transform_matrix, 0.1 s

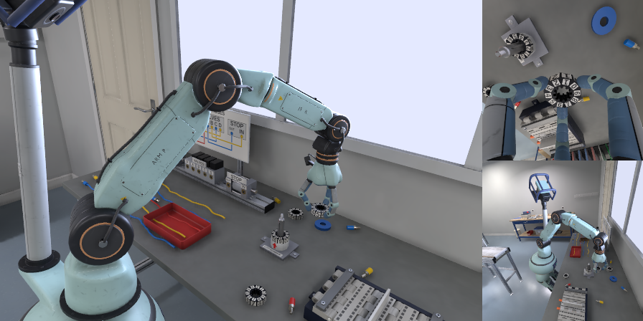R 498 -245 156, 0 -1 -100, 52 -86 1, 48, tips 0 -32 146, 28 16 146, -29 16 146. Base. Camera -276 -576 655, 71 58 -40, 64 -77 2
matrix: 0.856 0.517 -0.003 0.498 0.517 -0.856 -0.008 -0.245 -0.006 0.006 -1.000 0.156; gripper: 0.048; thumb: 0.000 -0.032 0.146; index: 0.028 0.016 0.146; middle: -0.029 0.016 0.146
base: 0.000 0.000 0.000

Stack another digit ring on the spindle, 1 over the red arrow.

matrix: 0.593 0.806 -0.003 0.488 0.806 -0.593 -0.001 -0.231 -0.002 -0.002 -1.000 0.155; gripper: 0.034; thumb: 0.000 -0.017 0.140; index: 0.007 0.004 0.136; middle: -0.007 0.004 0.137
